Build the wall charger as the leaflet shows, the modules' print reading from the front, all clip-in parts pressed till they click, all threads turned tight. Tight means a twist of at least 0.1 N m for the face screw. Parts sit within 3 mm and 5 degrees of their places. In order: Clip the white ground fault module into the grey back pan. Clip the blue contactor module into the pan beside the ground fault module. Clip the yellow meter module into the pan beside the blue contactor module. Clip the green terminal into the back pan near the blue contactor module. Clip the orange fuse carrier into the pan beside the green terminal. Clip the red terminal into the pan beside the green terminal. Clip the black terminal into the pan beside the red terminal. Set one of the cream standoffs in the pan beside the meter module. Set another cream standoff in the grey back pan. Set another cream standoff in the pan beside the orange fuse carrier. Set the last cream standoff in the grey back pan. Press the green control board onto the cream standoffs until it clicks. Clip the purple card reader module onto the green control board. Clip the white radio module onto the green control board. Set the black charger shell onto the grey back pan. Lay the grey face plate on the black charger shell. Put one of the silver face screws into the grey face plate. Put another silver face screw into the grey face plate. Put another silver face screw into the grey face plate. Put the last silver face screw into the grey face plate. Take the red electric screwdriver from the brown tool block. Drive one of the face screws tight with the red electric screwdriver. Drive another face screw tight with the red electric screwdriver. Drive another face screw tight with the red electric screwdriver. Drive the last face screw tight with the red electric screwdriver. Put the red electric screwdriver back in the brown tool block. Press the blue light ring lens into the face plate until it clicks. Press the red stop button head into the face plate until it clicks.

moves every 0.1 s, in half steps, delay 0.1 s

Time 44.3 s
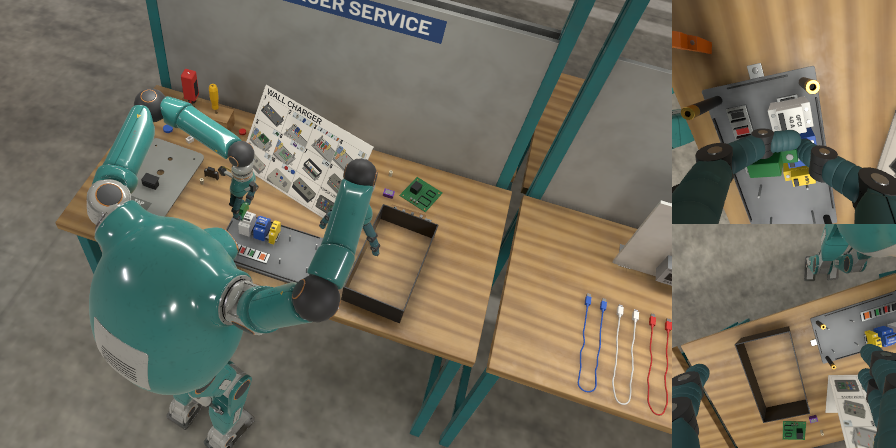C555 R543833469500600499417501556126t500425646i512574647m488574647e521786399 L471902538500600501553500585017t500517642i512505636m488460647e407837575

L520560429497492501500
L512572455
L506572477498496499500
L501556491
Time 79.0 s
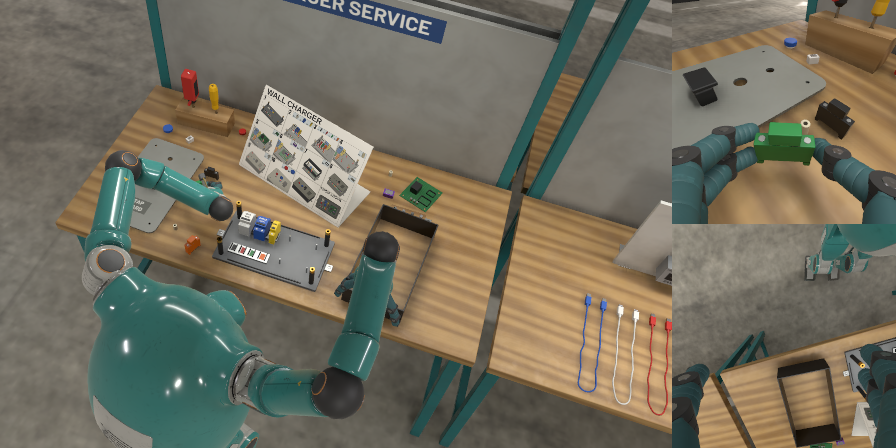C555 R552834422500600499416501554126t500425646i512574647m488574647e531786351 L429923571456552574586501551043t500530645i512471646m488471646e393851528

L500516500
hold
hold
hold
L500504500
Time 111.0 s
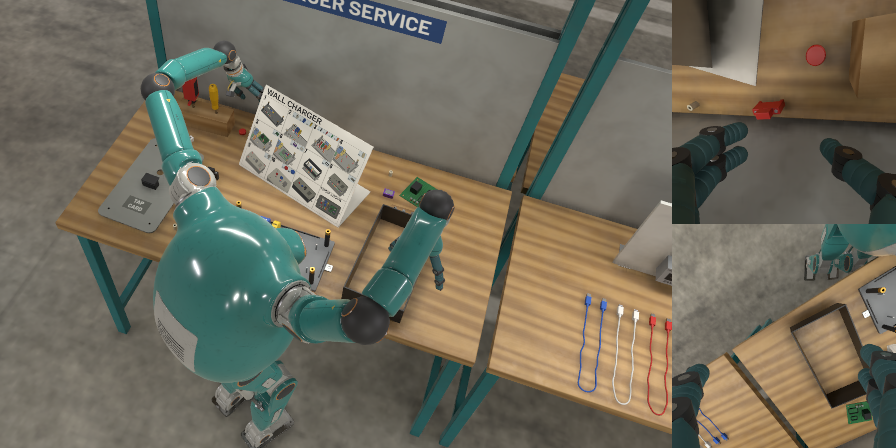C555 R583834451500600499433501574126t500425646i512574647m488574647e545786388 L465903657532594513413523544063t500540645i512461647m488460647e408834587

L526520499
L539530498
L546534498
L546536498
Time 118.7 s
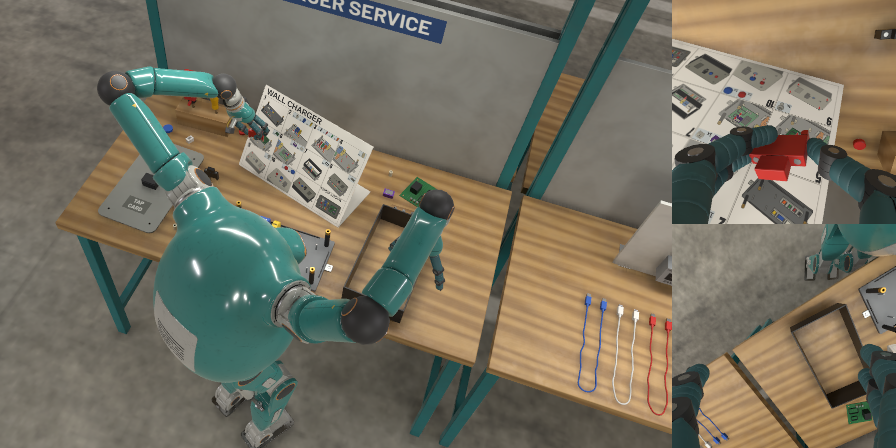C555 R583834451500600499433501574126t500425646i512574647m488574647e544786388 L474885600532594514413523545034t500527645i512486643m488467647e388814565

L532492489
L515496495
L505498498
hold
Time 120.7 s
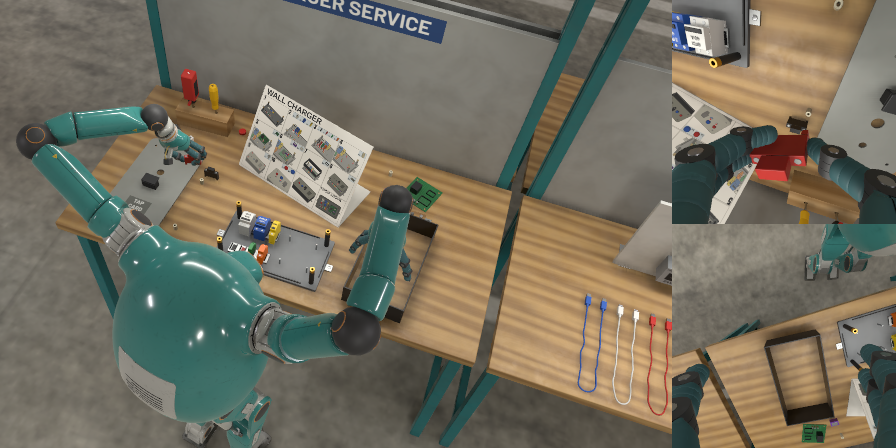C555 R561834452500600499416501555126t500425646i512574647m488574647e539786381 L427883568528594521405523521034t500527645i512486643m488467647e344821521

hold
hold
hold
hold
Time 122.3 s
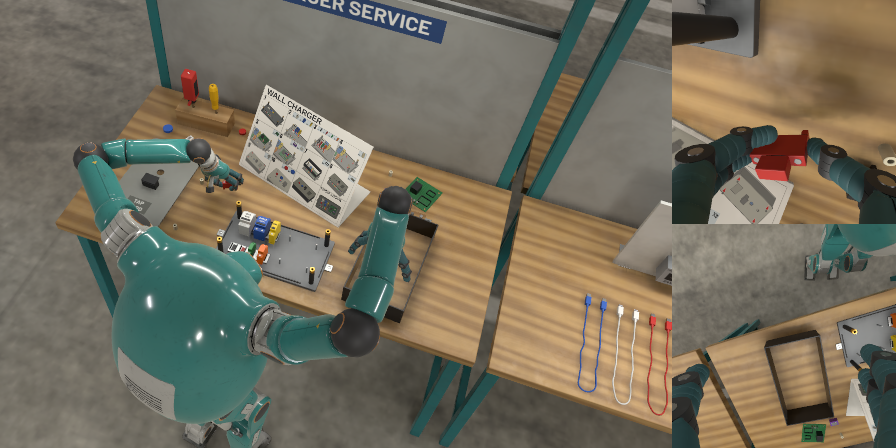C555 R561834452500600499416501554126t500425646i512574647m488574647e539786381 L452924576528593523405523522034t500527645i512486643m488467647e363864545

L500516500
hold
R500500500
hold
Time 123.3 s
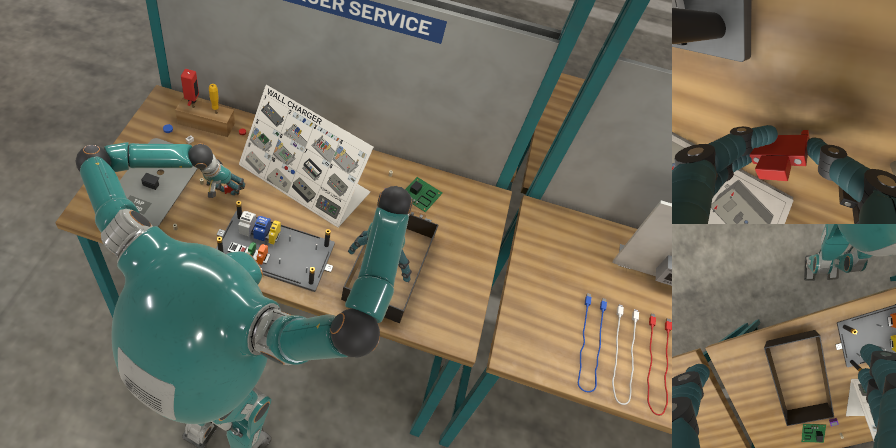C555 R561834452500600499416501554126t500425646i512574647m488574647e539786381 L453929577528593523405523522034t500527645i512486643m488467647e365867546

L500512500
L500510500
L500510500
L500500500
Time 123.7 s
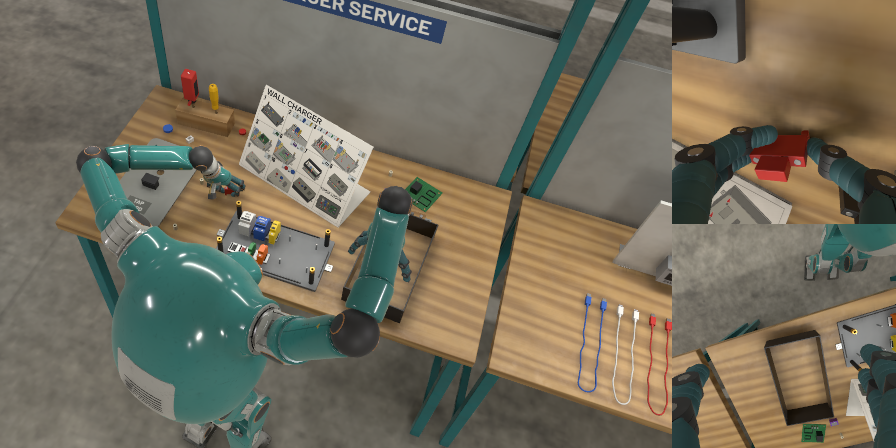C555 R561834451500600499416501554126t500425646i512574647m488574647e539786381 L453931577528593523405523522034t500527645i512486643m488467647e365868545

hold
hold
hold
hold
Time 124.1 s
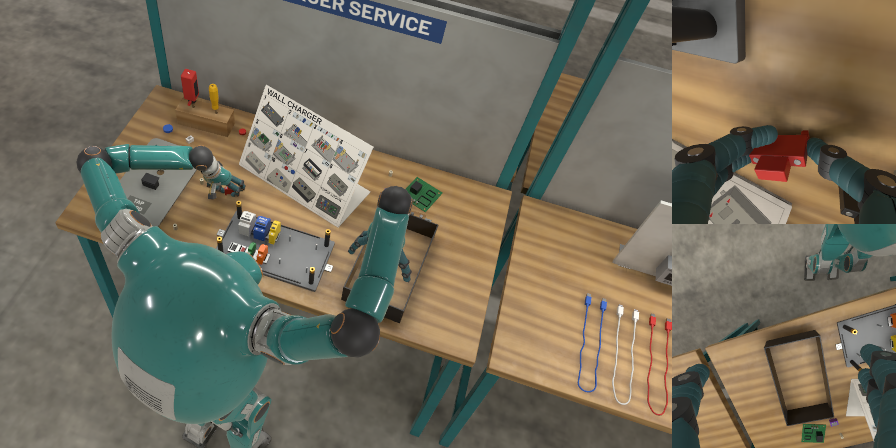C555 R561834452500600499416501554126t500425646i512574647m488574647e539786381 L453931577528593523405523522034t500527645i512486643m488467647e365868545

hold
Lt500492498m500513497
Lt500499500m500501500
L503500500t500501500i500499500m500499500
Lt500503500i500497500m500498500
Lt500504500i500495500m500497500
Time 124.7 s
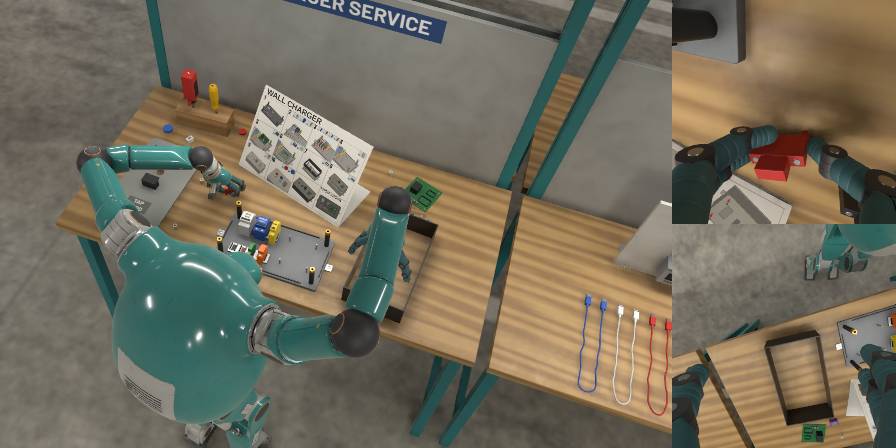C555 R561834452500600499416501554126t500425646i512574647m488574647e539786381 L453931577528593523405523522036t500528646i512486643m488465647e365868545

Lt500507500i500488502m500494500
Lt500510500i500480503m500490500
Li500481503m500495500
Lm500500499
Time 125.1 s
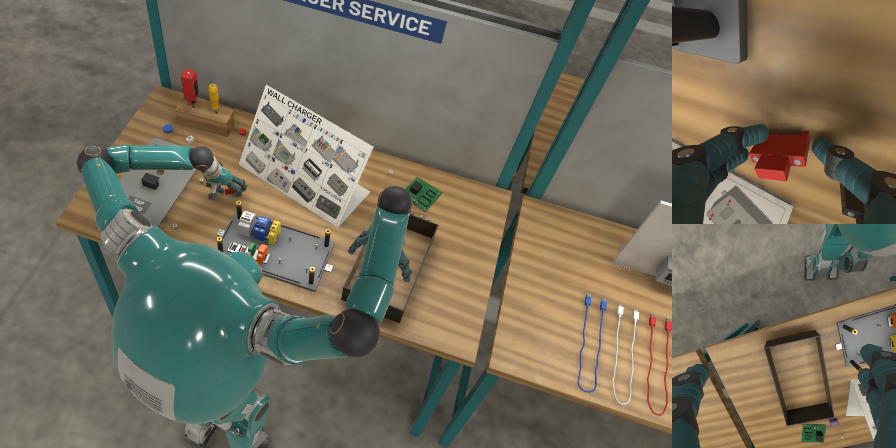C555 R561834452500600499416501554126t500425646i512574647m488574647e539786381 L453931577528593523405523522050t500535646i512476645m488459647e365868546

Lt500504500i500493500m500504499
hold
Lt500503500i500498500
hold
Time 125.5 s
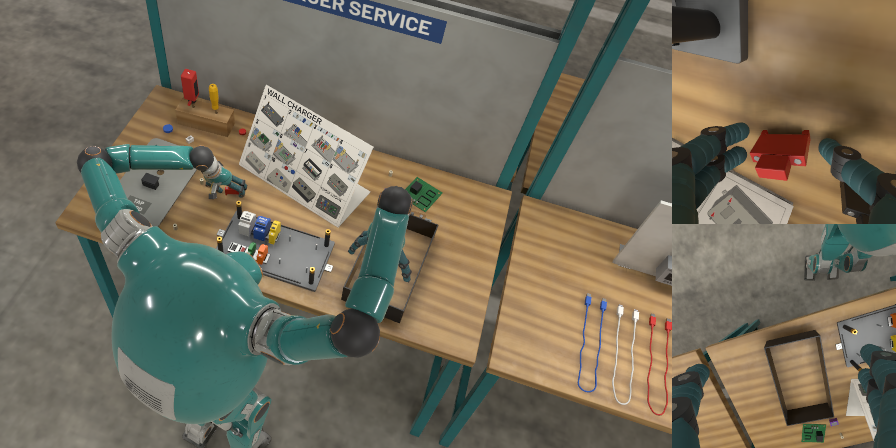C555 R561834452500600499416501554126t500425646i512574647m488574647e539786381 L453931577528593523405523522062t500540645i512462646m488460646e365868546

hold
L500492500
L500474500
L502456501500506500500
L502450501499522502500t500499500
L499456502499540504500
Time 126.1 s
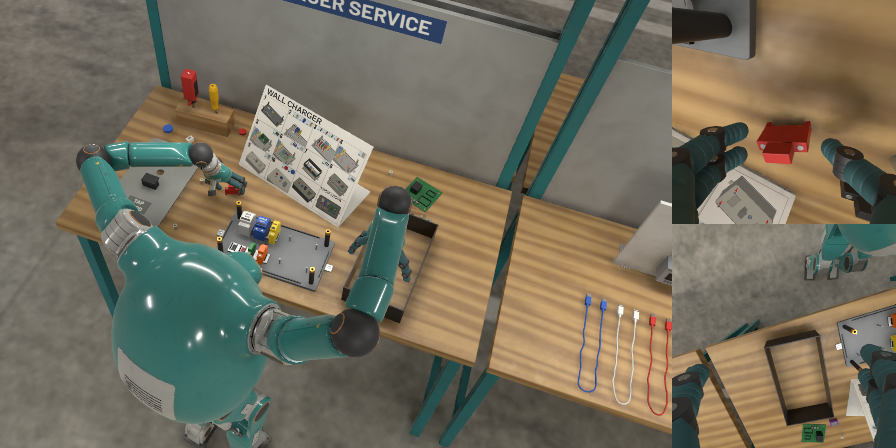C555 R561834452500600499416501554126t500425646i512574647m488574647e539786381 L453926577528593522405523523063t500541645i512461646m488460646e365865546

L499472502498556506500
L499484504497566508500
L502490504499568509500
L503492502500570510500
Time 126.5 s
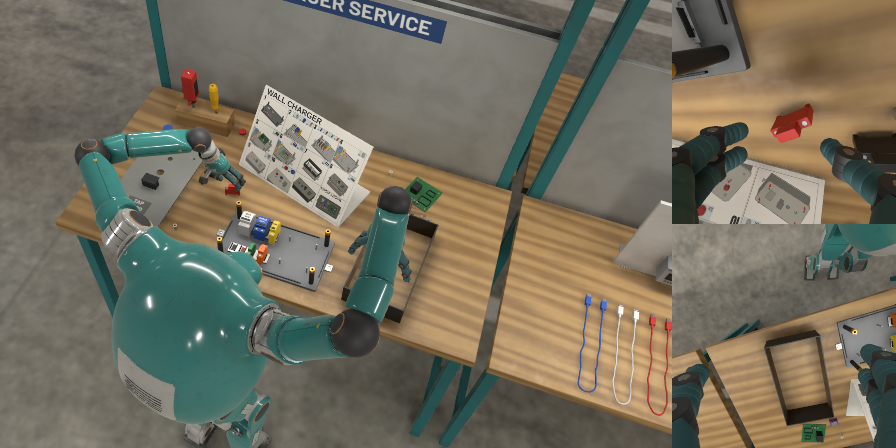C555 R561834452500600499416501554126t500425646i512574647m488574647e539786381 L453919577530595509421520557063t500540645i512461646m488460646e365861547

L502494501502570511500
L500494503503568510500
L500492503503568510500
L502492501506570509500
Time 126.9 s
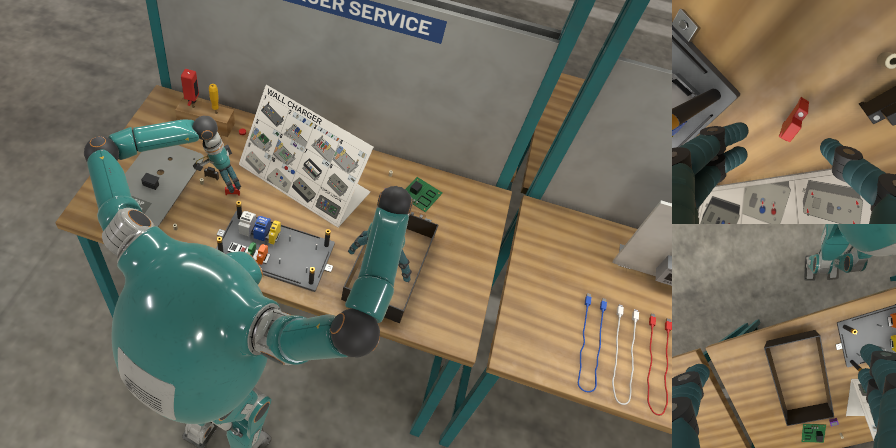C555 R561834452500600499416501554126t500425646i512574647m488574647e539786381 L453917577524597495459515590063t500540645i512461646m488460646e371861550

L503494500506568509500
L503494500507568507500
L504492501508568506500
L502492501510570507500
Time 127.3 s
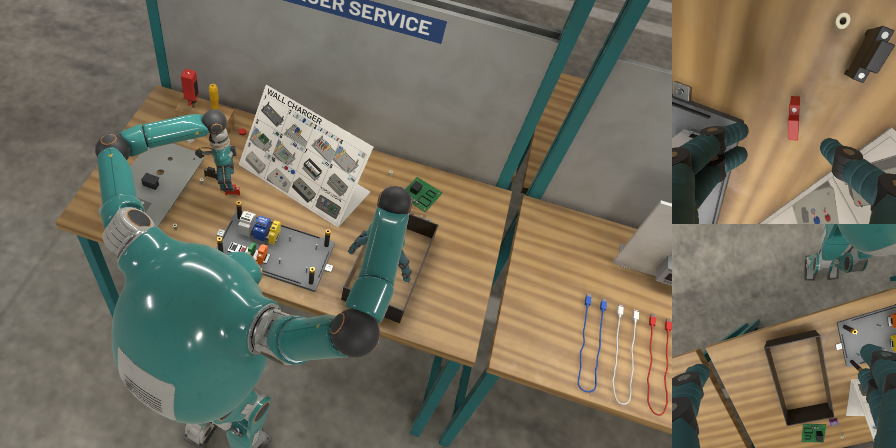C555 R561834452500600499416501554126t500425646i512574647m488574647e539786381 L454916577513598488509511599063t500540645i512461646m488460646e378861553

L503494500510570507500
L504494501509568504500
L506494499509568501500
L504494498510568500500
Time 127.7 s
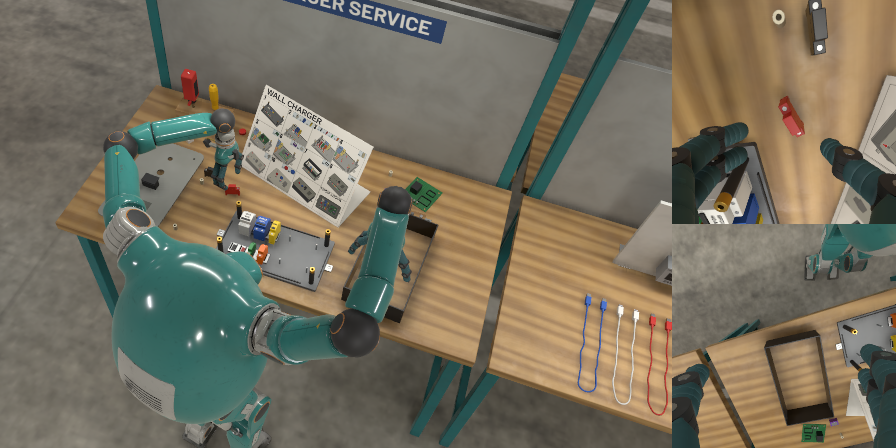C555 R561834452500600499416501554126t500425646i512574647m488574647e539786381 L454914577503600491557506582063t500540645i512461646m488460646e384860554

L503498500510568500500
L503502500510564500500
L503506500508556499500
L500510500507544497500
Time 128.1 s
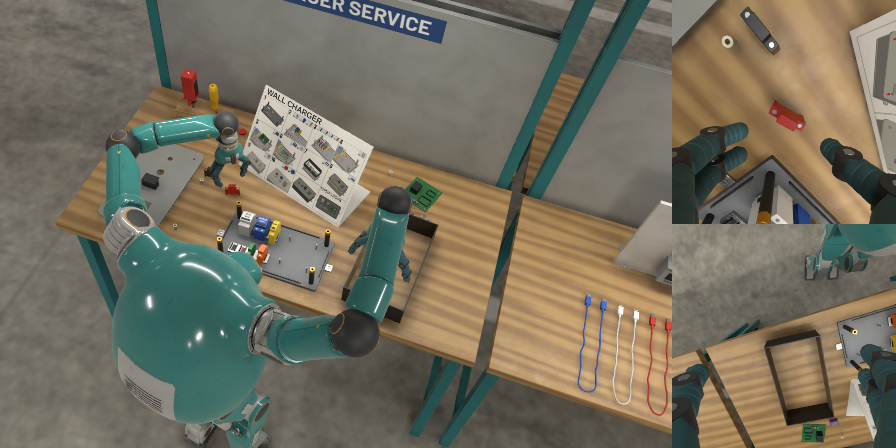C555 R561834452500600499416501554126t500425646i512574647m488574647e539786381 L455913577499600497590502544063t500540645i512461646m488460646e385859555

L497516500504528498500
L498516499501512498500
L500508500500504500500
hold
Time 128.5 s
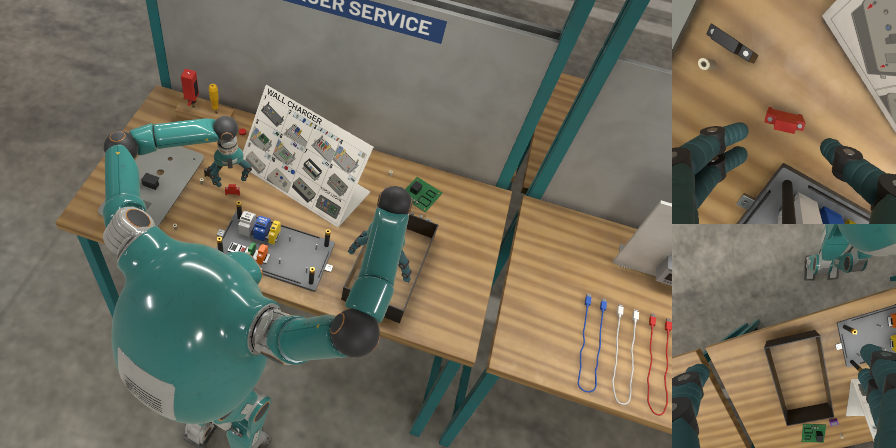C555 R561834452500600499416501554126t500425646i512574647m488574647e539786381 L455916577501600500598499522063t500540645i512461646m488460646e383860554

hold
hold
L501516498
L502534497
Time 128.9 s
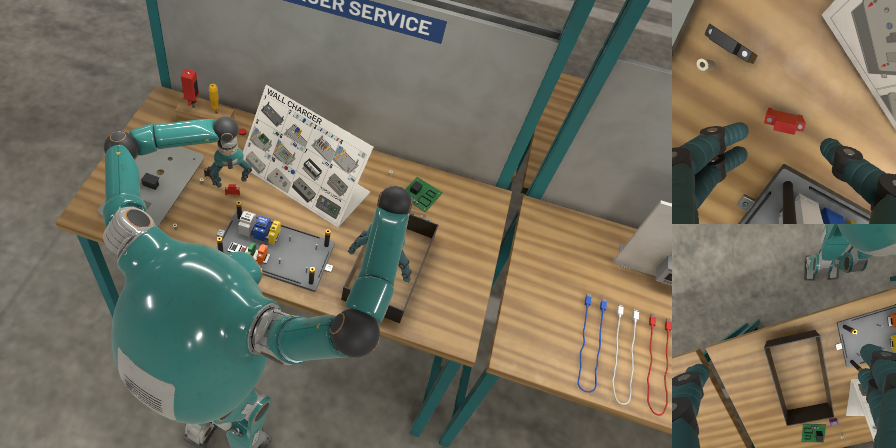C555 R561834452500600499416501554126t500425646i512574647m488574647e539786381 L455917577500600500598500521063t500540645i512461646m488460646e384860554

L502548497
L503552500
L500544500
L500528500
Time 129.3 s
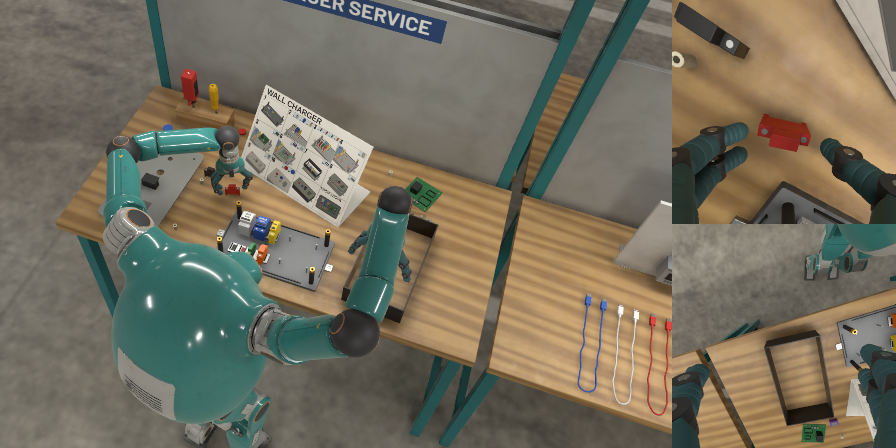C555 R561834452500600499416501554126t500425646i512574647m488574647e539786381 L455927576500600500598500521063t500540645i512461646m488460646e384865554

L500514500
hold
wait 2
Lt500492500i500508500m500508500
Lt500488500i500512500m500512500
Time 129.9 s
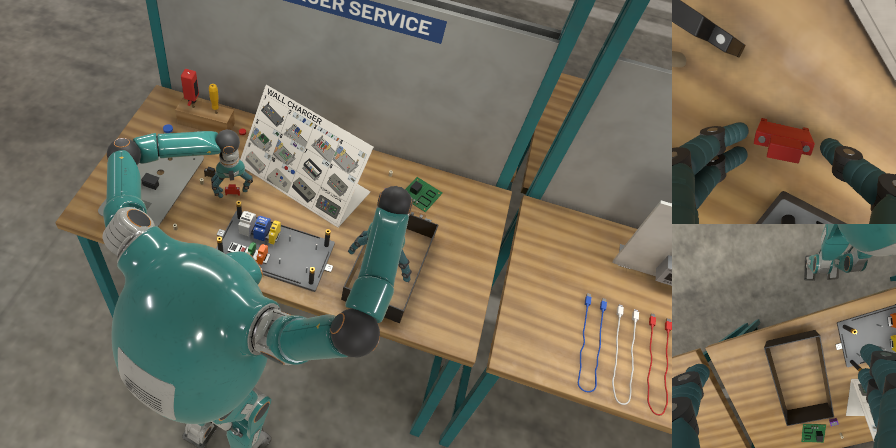C555 R561834452500600499416501554126t500425646i512574647m488574647e539786381 L455930576500600500598500521062t500540645i512462646m488460646e384866554

Lt500488500i500512500m500512500
Lt500488500i500512500m500512500
Lt500501500i500499500m500512500
Lt500492498i500507498m500504499
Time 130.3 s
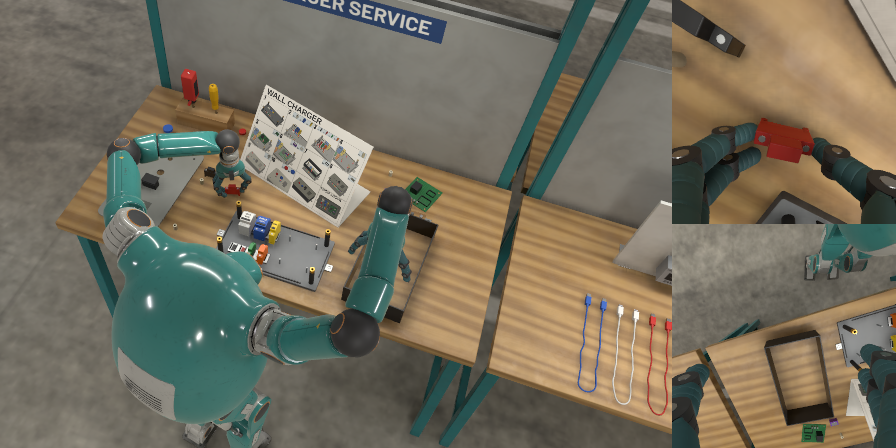C555 R561834452500600499416501554126t500425646i512574647m488574647e539786381 L455930576500600500598500521041t500530646i512470647m488474646e384866554

Lt500474490i500522493m500514495
Lt500459479i500534486m500524488
Lt500458476i500539483m500526487
Lt500461478i500546481m500519491
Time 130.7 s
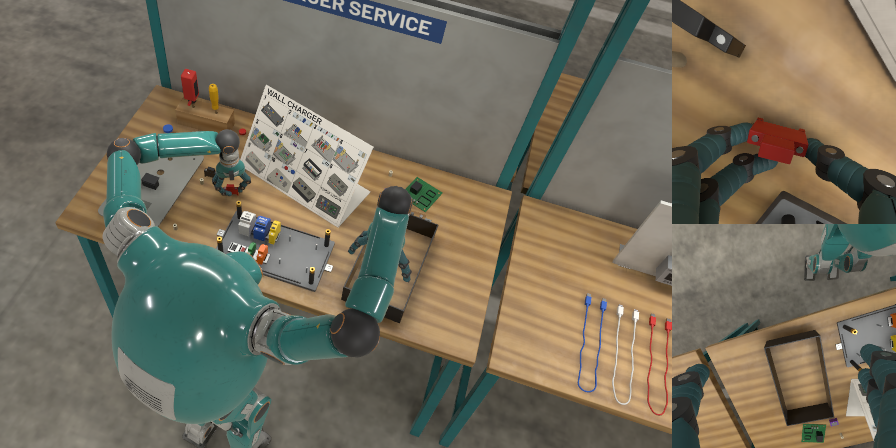C555 R561834452500600499416501554126t500425646i512574647m488574647e539786381 L455930576500600500598500521026t500522643i512465647m488493639e384866554

L500490500t500467482i500552479m500508498
L498472499500504500500t500470484m500501502
L497446493500518500500i500555477
L494422484500536500500
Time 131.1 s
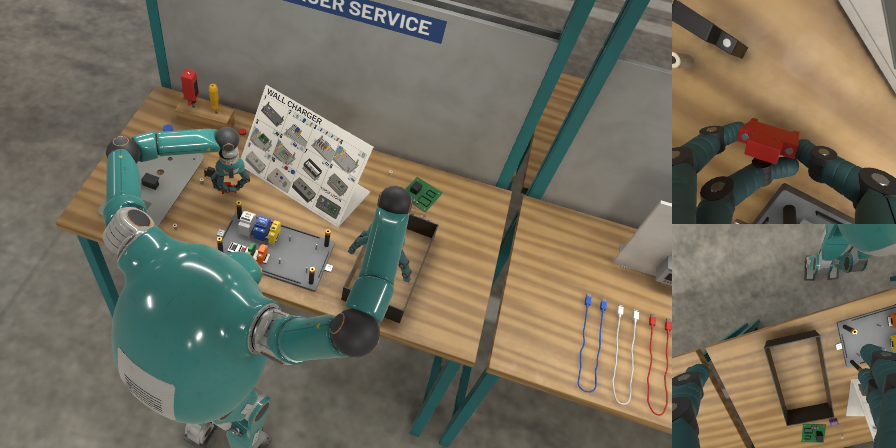C555 R561834452500600499416501554126t500425646i512574647m488574647e539786381 L455925576500600500598500518017t500516641i512460648m488505635e384865554

L489418460500552500500
L479434433499566502500
L474460413499574502500
L475482401500582500500
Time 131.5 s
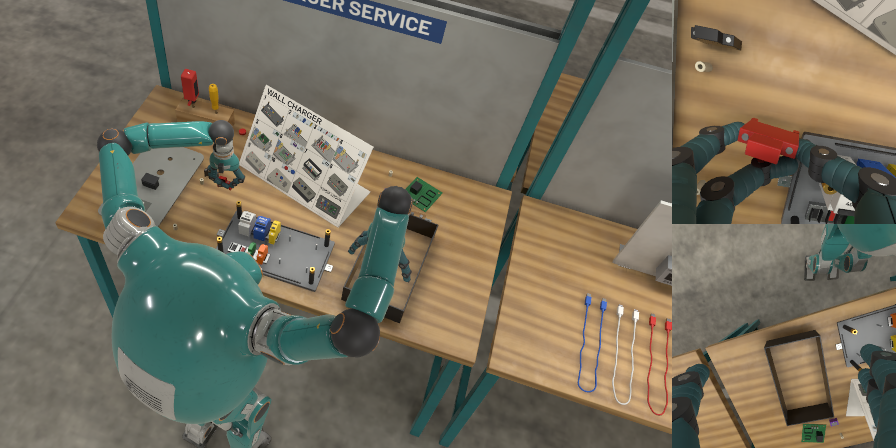C555 R561834452500600499416501554126t500425646i512574647m488574647e539786381 L452910565500600500597500476017t500516641i512460648m488504636e380857554

L484496398500584500500t500472485
L500500397499584502500
L519500398499586502500e535506513
L538500402499584502500
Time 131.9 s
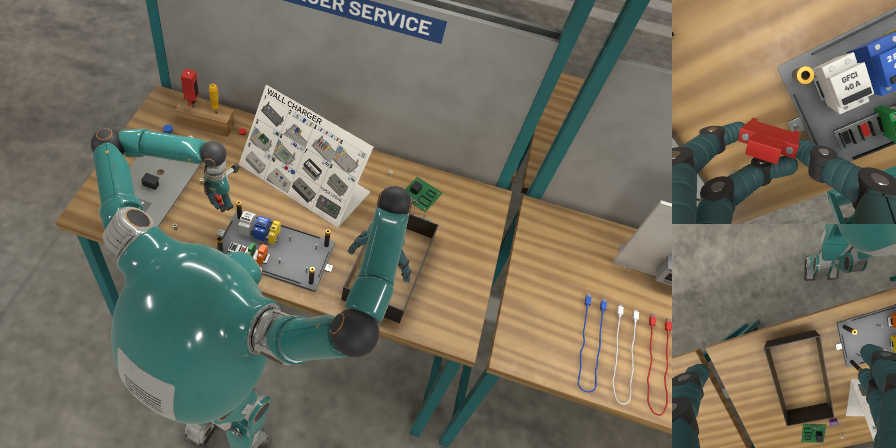C555 R561834452500600499416501554126t500425646i512574647m488574647e539786381 L450909542500600501563501422017t500516642i512460648m488504636e376855552

L552506407498580499500t500471484i500556476m500502499
L557516413498574499500
L551532428500562500500
L538550451500548500500
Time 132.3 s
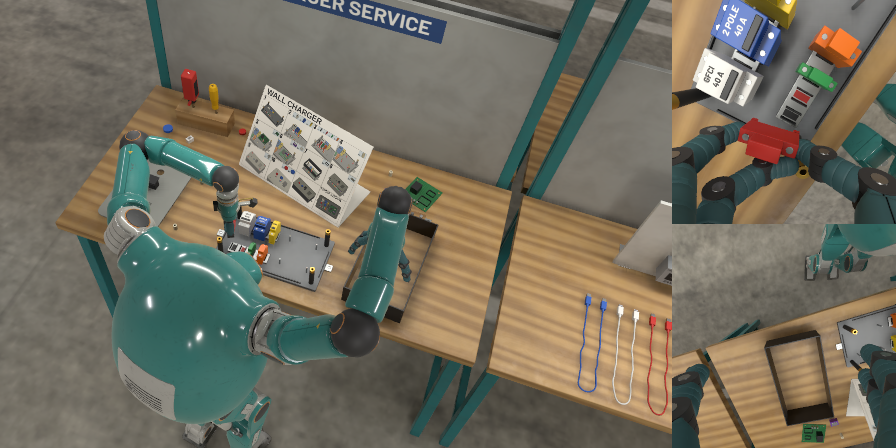C555 R561834452500600499416501554126t500425646i512574647m488574647e539786381 L462911523500600500509500400017t500516642i512460648m488505635e394861557

L521554471498532499500
L506542487498516499500
L502526497500506500500
Lt500471485
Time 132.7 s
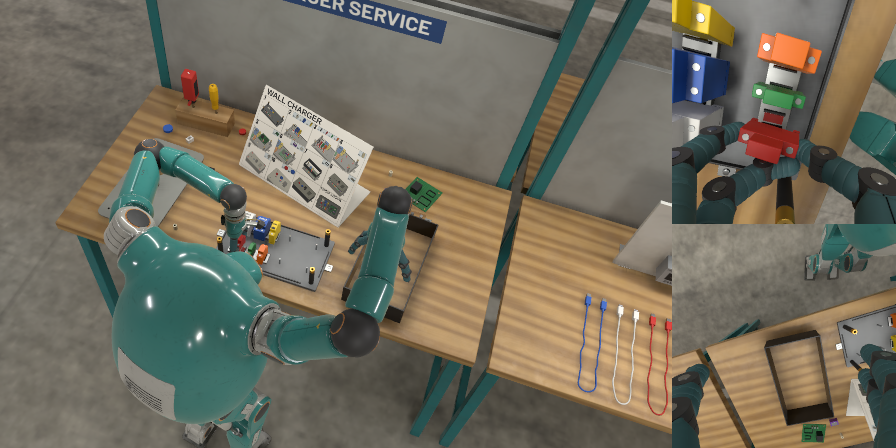C555 R561834452500600499416501554126t500425646i512574647m488574647e539786381 L466921517499600500487500401017t500516642i512460648m488506635e403869556

hold
hold
L499500502
hold
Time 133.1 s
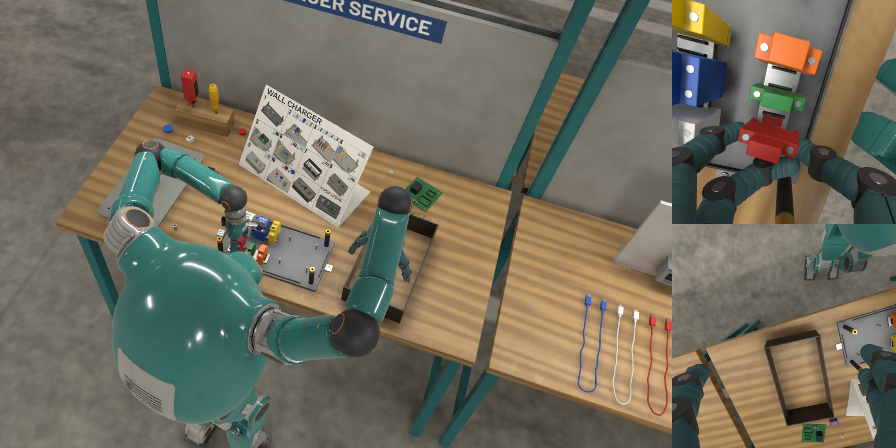C555 R561834452500600499416501554126t500425646i512574647m488574647e539786381 L466922517499600500487500401017t500516642i512460648m488506635e403869556

L502504501502498497500
L503506500503498495500
L501506498502498497500
L502506501502498497500
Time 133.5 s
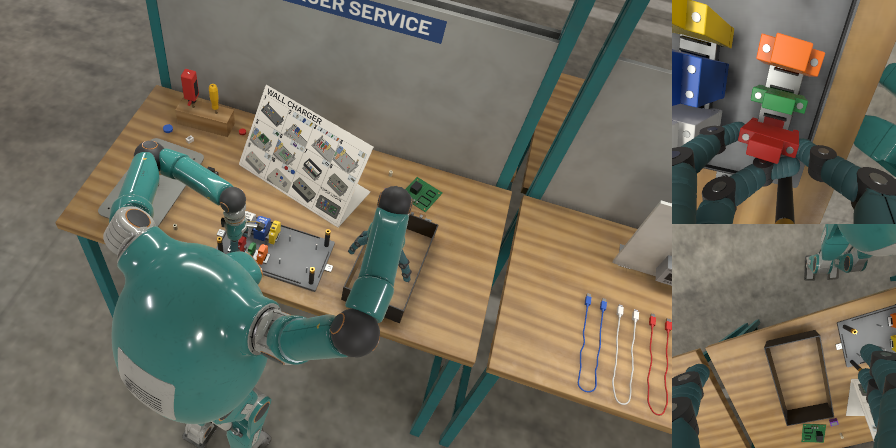C555 R561834452500600499416501554126t500425646i512574647m488574647e539786381 L466923517502600502488502401017t500516642i512460648m488506635e402870556

L503506500503498495500t500472485i500555475
L501506498505498496500
L500506500504498498500
L500506500
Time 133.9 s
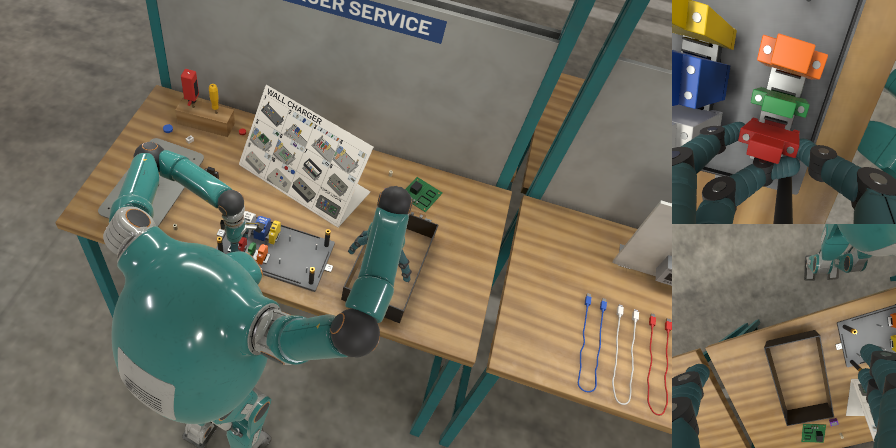C555 R561834452500600499416501554126t500425646i512574647m488574647e539786381 L467924517504600505490505401017t500517642i512460648m488506635e402871555

L500508500501500498500
L500510500
L500512500
L500510500
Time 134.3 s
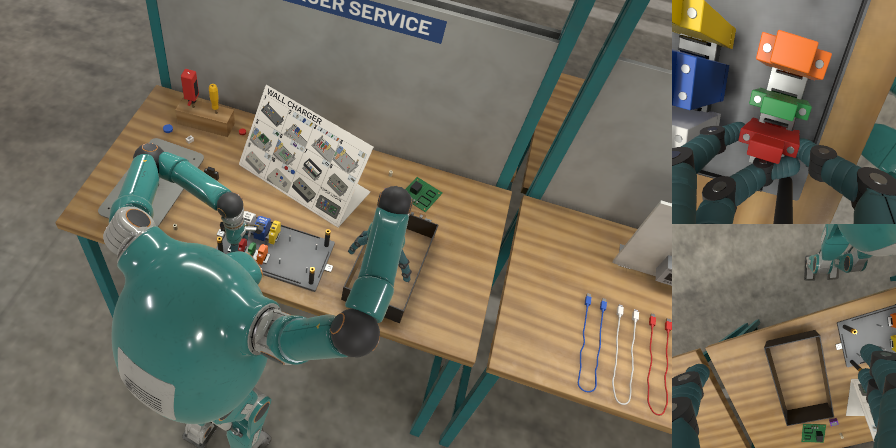C555 R561834452500600499416501554126t500425646i512574647m488574647e539786381 L466926518505600506490506401017t500517643i512460648m488506635e402872555

L500510500
L500508500
L500500500
Lt500472486
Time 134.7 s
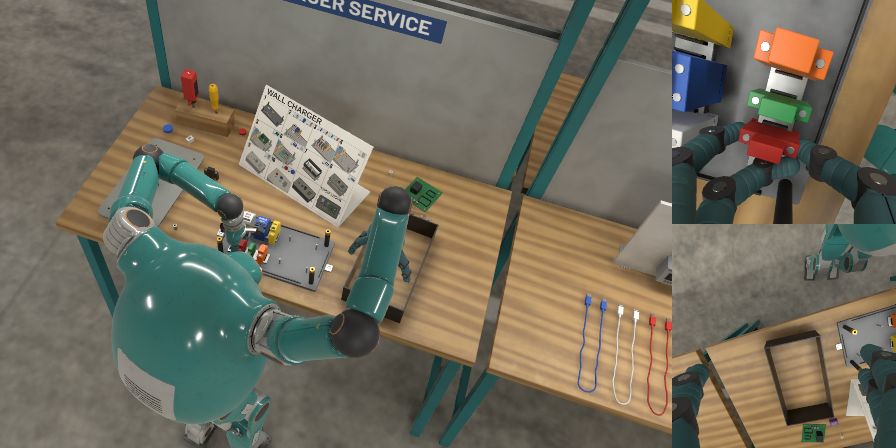C555 R561834451500600499416501554126t500425646i512574647m488574647e539786381 L467927517505600506490506401017t500517643i512460647m488506635e401873555

hold
hold
hold
hold
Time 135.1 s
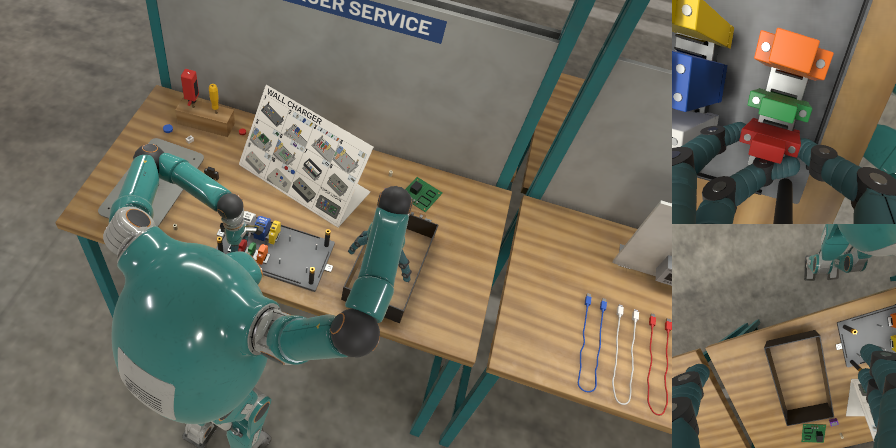C555 R561834452500600499416501554126t500425646i512574647m488574647e539786381 L467927517505600506490506401017t500518643i512461647m488506635e402873555

hold
L500504500
L500508500
L500512500
L500516500
L500520500
L500524500t500465477i500550482
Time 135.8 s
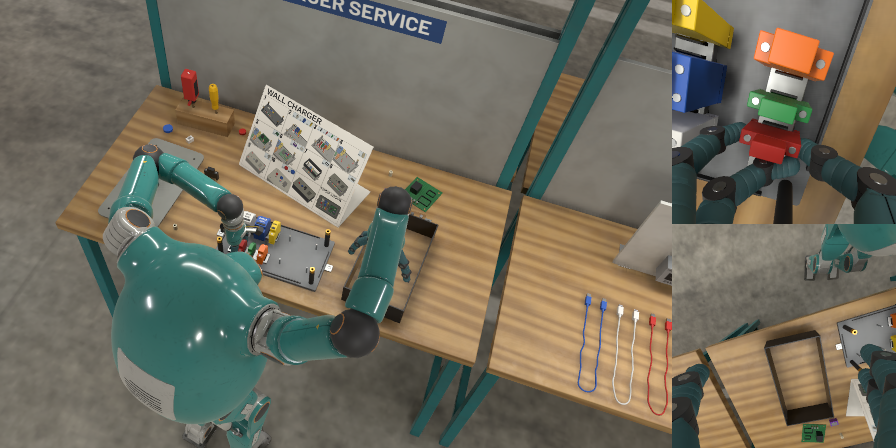C555 R561834451500600499416501554126t500425646i512574647m488574647e539786381 L467927517506600506490507401017t500518643i512461647m488506635e401873555

L499528502
L499530502
R502500504 L500500503500500500500t500469481
L501498506499500502500
